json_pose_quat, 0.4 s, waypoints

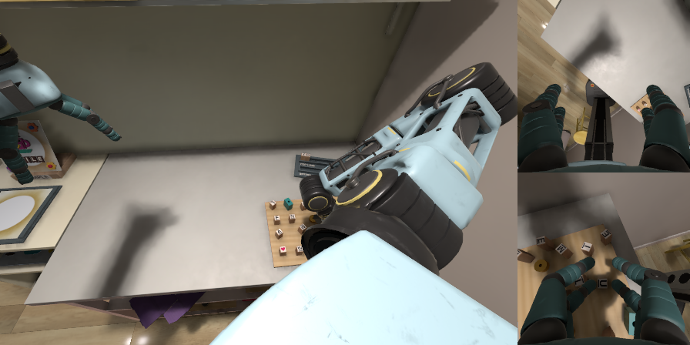R 80 -427 880, -54 -31 -79, -49 87 0, 22, tips 19 -19 131, 19 19 131, -19 19 131, -19 -19 131. L 513 -31 1225, 0 0 -100, 0 -100 0, 112, tips 19 66 131, 19 -66 131, -19 -66 131, -19 66 131. Base. Camera 106 -60 1458, 44 -48 -76, -74 -68 0
{"right": {"position": [0.080, -0.427, 0.880], "rotation": [0.316, 0.240, -0.914, 0.084], "gripper": 0.022, "thumb": [0.019, -0.019, 0.131], "index": [0.019, 0.019, 0.131], "middle": [-0.019, 0.019, 0.131], "ring": [-0.019, -0.019, 0.131]}, "left": {"position": [0.513, -0.031, 1.225], "rotation": [0.001, -1.000, 0.000, 0.001], "gripper": 0.112, "thumb": [0.019, 0.066, 0.131], "index": [0.019, -0.066, 0.131], "middle": [-0.019, -0.066, 0.131], "ring": [-0.019, 0.066, 0.131]}, "base": [0.000, 0.000, 0.000]}

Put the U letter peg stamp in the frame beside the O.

{"right": {"position": [0.081, -0.428, 0.866], "rotation": [0.315, 0.241, -0.914, 0.084], "middle": [-0.019, 0.020, 0.131]}, "left": {"rotation": [0.000, -1.000, 0.000, 0.001]}}
